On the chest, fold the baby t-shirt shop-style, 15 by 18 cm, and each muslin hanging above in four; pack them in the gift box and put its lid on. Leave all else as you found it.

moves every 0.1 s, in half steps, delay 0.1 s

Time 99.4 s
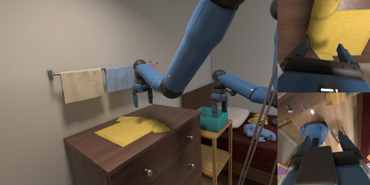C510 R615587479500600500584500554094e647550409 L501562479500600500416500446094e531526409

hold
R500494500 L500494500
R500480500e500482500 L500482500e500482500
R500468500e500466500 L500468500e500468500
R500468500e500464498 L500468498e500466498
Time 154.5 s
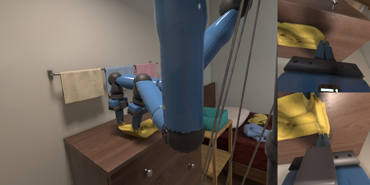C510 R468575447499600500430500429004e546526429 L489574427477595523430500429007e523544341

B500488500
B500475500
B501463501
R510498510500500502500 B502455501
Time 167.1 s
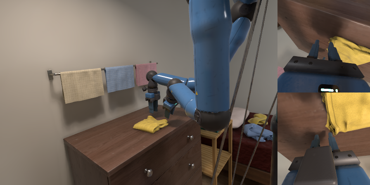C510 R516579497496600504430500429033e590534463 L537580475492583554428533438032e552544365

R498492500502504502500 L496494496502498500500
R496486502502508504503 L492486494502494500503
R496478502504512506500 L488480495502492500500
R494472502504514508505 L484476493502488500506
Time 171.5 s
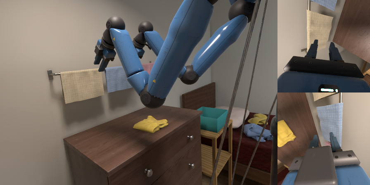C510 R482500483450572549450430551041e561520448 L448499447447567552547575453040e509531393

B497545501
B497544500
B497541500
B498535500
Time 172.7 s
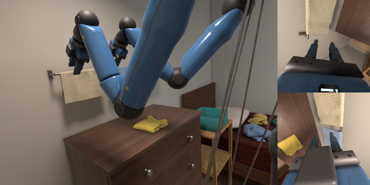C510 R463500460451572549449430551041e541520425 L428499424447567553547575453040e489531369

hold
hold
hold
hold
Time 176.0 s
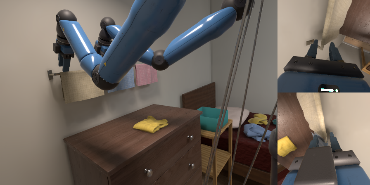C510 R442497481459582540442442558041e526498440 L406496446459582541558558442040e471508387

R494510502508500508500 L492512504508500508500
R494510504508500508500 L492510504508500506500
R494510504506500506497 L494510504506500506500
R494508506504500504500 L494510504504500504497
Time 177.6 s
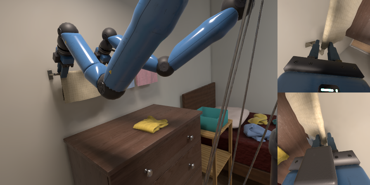C510 R437503484450572549449430551025e531506438 L402503448451572549552569449031e475516383

L500500500500500500497
R502500500500500500497
L500498500500500500497
R502498500500500500497
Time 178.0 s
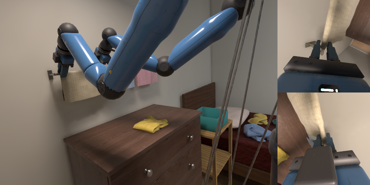C510 R437503485450572549449430551019e531506438 L402503448451572548552569449025e475516383

R500498500 L502498500500500500497
R500498500500500500497
L500500500500500500497
R500500500500500500497
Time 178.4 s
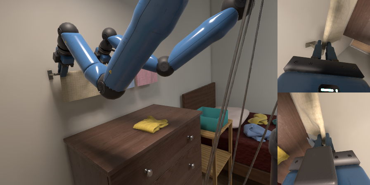C510 R438503484451572549449430551015e531506438 L402503448451572548552569449019e475515383

L500500500500500502497
hold
L500500500500500500500
hold
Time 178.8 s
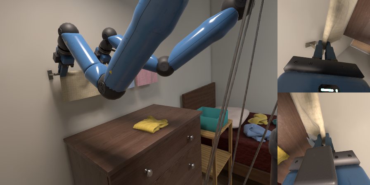C510 R438503484451572549449430551014e531506438 L402503448450572548551569449014e476516383

hold
R500498498 L502498498
R502496498 L502496498
L502496498
hold
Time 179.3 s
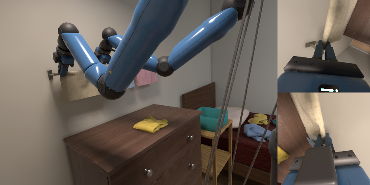C510 R438503484451572549449431551014e531506438 L402503448451572548551569449014e476516383

R504494496 L504494496
hold
R504494496
L504494496
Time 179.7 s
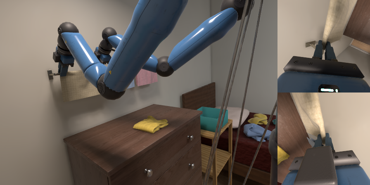C510 R438503484451572549449431551014e531506437 L402503448451572548552569449014e476516383

R504494496
R504492496 L504494496
R506492496 L504494496
L504494496
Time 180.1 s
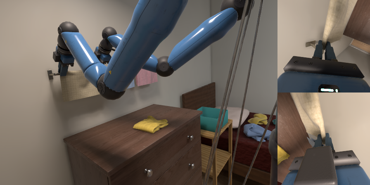C510 R438502484451572549449431551014e531506437 L402502448451572548552569449014e476516383

R504494496 L504494496
R504494496
R504492496 L504494496
R506492496 L506494496
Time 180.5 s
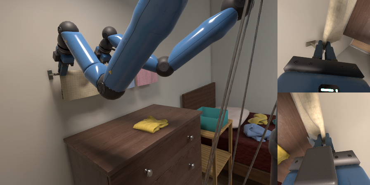C510 R438502484451572549449431551014e531506437 L403502448451572548552569449014e475516383

L506494496
R504494496 L504496498500500500497
R502498500500500500497 L502498500
R500502500
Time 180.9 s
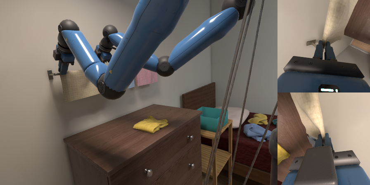C510 R439501483450572549449430551012e531506437 L403501447451572548551569449013e475516383

R500502500 L500500500500500500497
L502498498
R502498498 L500500500500500500497
L500498500
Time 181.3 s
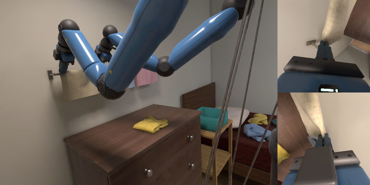C510 R439501483450572549449430551010e531506437 L404501447451572548551569449002e475516383

R502498500 L500496500
R504496498 L502496498
R504494498 L504496496
R504494496 L504494496500500500507
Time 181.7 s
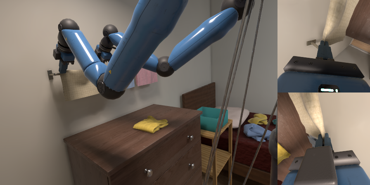C510 R440500482451572549449431551010e531506437 L404500446451572548552569449002e475515383

R504494496 L504494496
R504494496 L504494496
L504496498
hold
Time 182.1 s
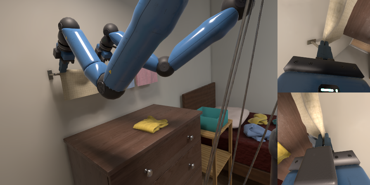C510 R440499482450572549449430551010e531506437 L405499446451572548552569449002e475515383

hold
hold
hold
hold
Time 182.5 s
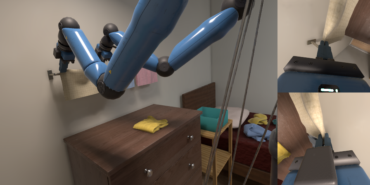C510 R440499482451572549449431551010e531506437 L405499446451572548552569449002e475515383

hold
hold
hold
hold
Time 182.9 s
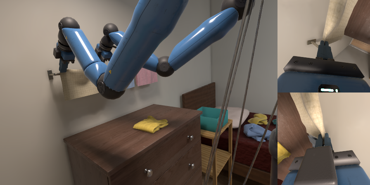C510 R440499482451572549449431551010e531506437 L405499446451572548552569449002e475515383

hold
hold
hold
hold
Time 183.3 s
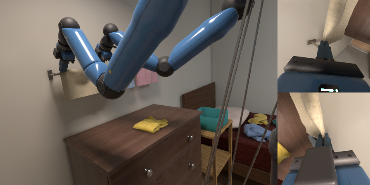C510 R440499482451572549449431551010e531506437 L405499446451572548552569449002e475515383

R502498500500500500495 L500500500502500500490
R502498500500500500495
R500500498502500500495 L500498498500500500500
R500500498 L502498498
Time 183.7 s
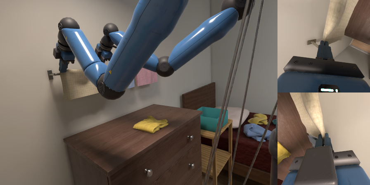C510 R440499482451572549449430551010e531506437 L405499446451572549552569450002e475516383

R500500500500500500500
hold
R502498500
hold
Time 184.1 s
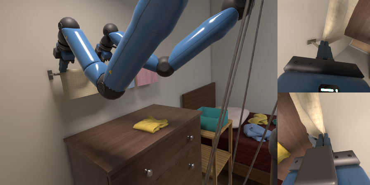C510 R440499482451572549449430551007e531506436 L405499446451572549552569450002e475516383

hold
hold
hold
hold
R502494498 L502494498
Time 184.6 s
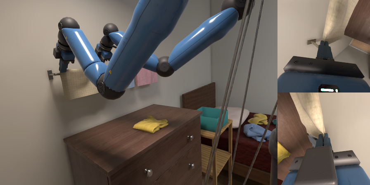C510 R440499482451572549449430551007e531506436 L405499446451572549552569449002e475516383

R504490496500500502500 L504490496500500502500
R506484494502500502500 L506484494502500502500
R508482492502500502500 L508482494502500502500
R510478492502500504500 L510478492502500502500
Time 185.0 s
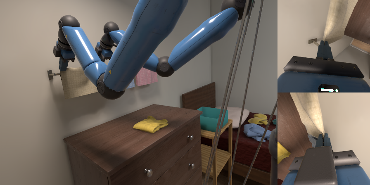C510 R441497481450571550450429550007e530506436 L405497445450571549551570450002e475515383

R510478492504500504500 L510476492502500504500
R510476490504500502500 L510476492504500504500
R510476490504500502500 L510478492504500504500
R510476492504500504500 L510478490504500504500
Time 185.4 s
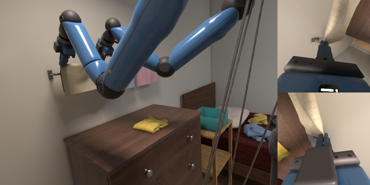C510 R443492479448568551451427548007e530506435 L408492443448569551549573452002e475515383

R510478492504500506500 L510476490504500504500
R510476490504500506500 L510474490504500504500
R512474489506500506500 L510474490506500506500
R512472489506500506500 L512474489506500508500
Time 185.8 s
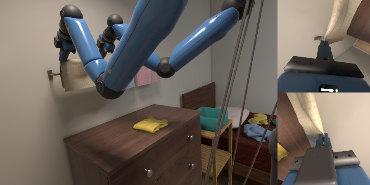C510 R445487477446565554454424546007e531507434 L410486441446565553547576454002e475515382

R511474487506500506500 L512474489506500508500
R511474487506500506500 L514474489506500506500
R513478487506500506500 L513478487506500506500
R513482487506500506500 L511480487506500506500
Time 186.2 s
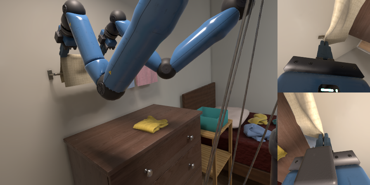C510 R448481474443559556458419542008e531508432 L412481438443560556543580458002e475516382

R513484487506500506500 L511484487506500506500
R513486487506500506500 L513488485504500504500
R513488485504502504500 L515488485504500504500
R515490483504502504500 L515488485504500504500
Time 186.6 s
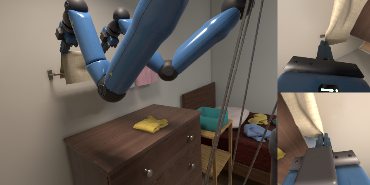C510 R451478471440554559461416538008e532510429 L415478435441555558540583461002e476518380

R517490483504500504500 L515490483504500504500
R517490483504500504500 L517492483504500506500
R517492483504500504500 L517492483504500504500
R517494483504500504500 L517492483504500504500
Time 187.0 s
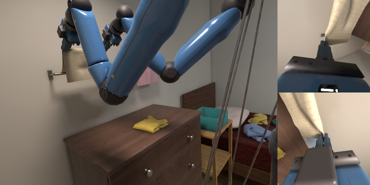C510 R455476468439551561464414536008e534512427 L419476432439551560536586464002e477520379

R515494483 L517494483
R515496483502500502500 L517496483502500502500
R515498485 L515498485
R515502485 L515502485
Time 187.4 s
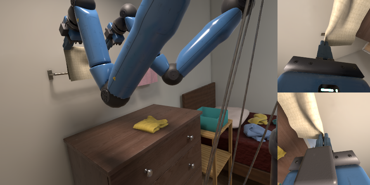C510 R458475464438548562466412534008e536515424 L422475428438549561535587466002e479521377

R515506485 L515506485
R517512485 L517512485
R519518485 L519516485
R519520485498500500500 L519520485
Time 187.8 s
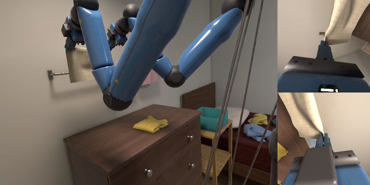C510 R462477461438548562466412534008e538517422 L426477425438549561535587466002e481524375

R517520485498500498500 L517522485498500498500
R515522487 L515520487
R514520489 L514518489
R510514494 L510516494
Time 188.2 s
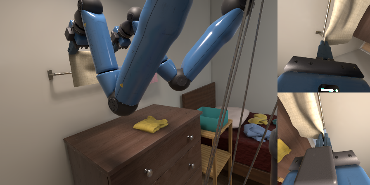C510 R465482458438549561465413535008e542521420 L430481422438550561536587465002e485528372

R506508496 L506510496
L504504498
hold
hold
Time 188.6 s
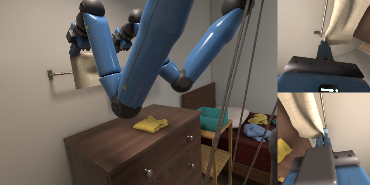C510 R467483457438549561465413535008e544523420 L431483421438550561536587465002e487530370

hold
hold
hold
hold
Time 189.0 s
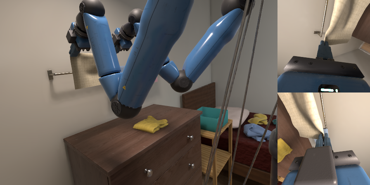C510 R466483457438549561465413535008e544523420 L431483421438550561536587465002e487530370

R502508500498500498500 L500508500498500498500
R502520500496500498500 L502518502
R502530502496500496500 L502528502496500496500
R502534502496500496500 L502534502496500496500
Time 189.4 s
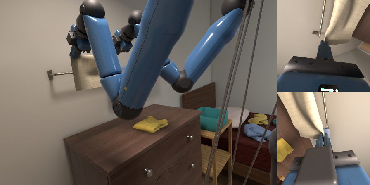C510 R467487457439551560464414536008e545524420 L431486421439552560537586464002e488530370

R502542502496500496500 L502542502496500494500
R504546502494500494500 L504546500494500494500
R504548502494500492500 L504550500494500494500
R502552502494500494500 L504552502494500494500
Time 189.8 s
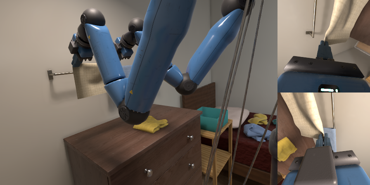C510 R467496458441556558460417540008e549527420 L431496422441557558540582460002e493534367

R502552502494500494500 L504552502494500494500
R504552502494500494500 L504552502494500494500
R504552502494500494500 L504552504496500494500
R504554504494500494500 L504552504496500494500
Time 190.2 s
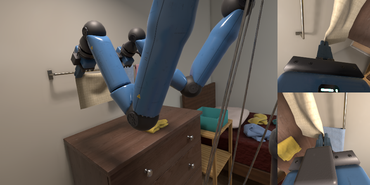C510 R468508458444562556457421544008e554530421 L432508422444562555544578456002e499537362

R504556504494500494500 L504556502494500494500
R506558502496500494500 L506560502494500494500
R508562500494500494500 L508562502494500494500
R508562502494498494500 L508562500494500494500
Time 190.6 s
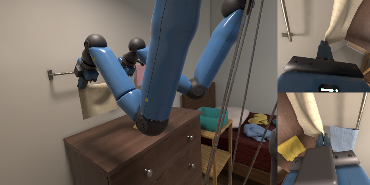C510 R469521459447566553453425547007e560533422 L433521423447567552548574453002e505540358

R508562502494500494500 L508562500494500494500
R508562500494500494500 L508562500494500494500
R508560500496500494500 L508558500496500494500
R508556500496500496500 L508556500496500494500
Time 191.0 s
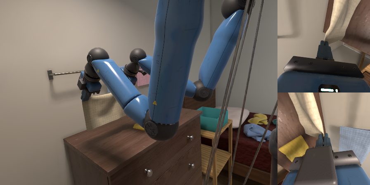C510 R470535459450571550450430550007e566536422 L435535423450572549551570450002e511542354

R506550496496500496500 L508552498496500496500
R506548496496500496500 L508548496496500496500
R508542494496500498500 L508540494496500496500
R510536492496500498500 L510536492
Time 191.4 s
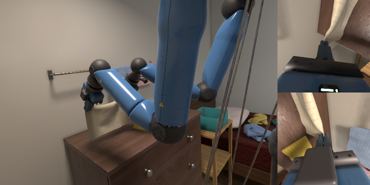C510 R472546459452574547448433552007e570538421 L436546423453575547553566448002e516543350

R512532489498498496500 L512532489498500498500
R511530487 L513530487498500496500
R513530485498500498500 L513528485
R515530485 L513530485498500498500
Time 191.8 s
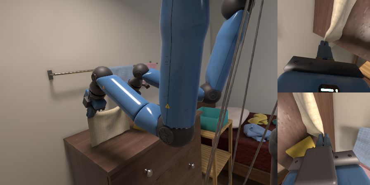C510 R474554456454576546446435553007e574539421 L439553420454576545555565447002e519543347

R515528485 L515530485
R515530485 L517530483
R517530483 L517530481
R519532481 L519530481
